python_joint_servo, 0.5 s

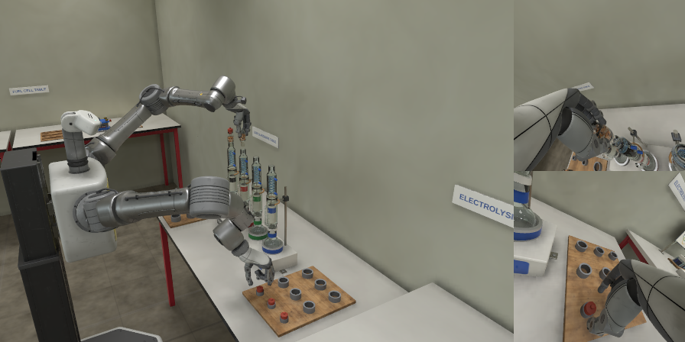R joints 97 74 -119 116 -131 59 -67, 555 -361 64, 0 0 -100, 85 -53 0, 32, tips 13 18 134, 17 84 136, 7 47 80, -11 43 71. L joints 122 39 -88 82 89 -98 99, 704 59 493, 0 0 -100, -81 -58 0, 22, tips 15 -31 134, 25 -69 135, 6 -69 135, -11 -46 60. Torso joints 572. Base. Camera 13 -1412 924, 43 83 -35, 89 -46 -2
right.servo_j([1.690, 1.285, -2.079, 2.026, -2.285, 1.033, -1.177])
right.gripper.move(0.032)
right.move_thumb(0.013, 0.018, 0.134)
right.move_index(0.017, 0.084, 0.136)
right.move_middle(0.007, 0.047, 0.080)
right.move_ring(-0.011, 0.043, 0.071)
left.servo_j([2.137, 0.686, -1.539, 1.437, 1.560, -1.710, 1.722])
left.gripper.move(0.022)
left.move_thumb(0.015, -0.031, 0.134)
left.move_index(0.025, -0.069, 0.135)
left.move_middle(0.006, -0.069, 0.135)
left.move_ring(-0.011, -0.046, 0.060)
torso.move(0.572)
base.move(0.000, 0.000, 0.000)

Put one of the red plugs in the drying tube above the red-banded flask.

left.servo_j([2.136, 0.693, -1.539, 1.442, 1.558, -1.710, 1.720])
left.gripper.move(0.007)
left.move_thumb(0.015, -0.048, 0.129)
left.move_index(0.024, -0.061, 0.132)
left.move_middle(0.007, -0.061, 0.132)
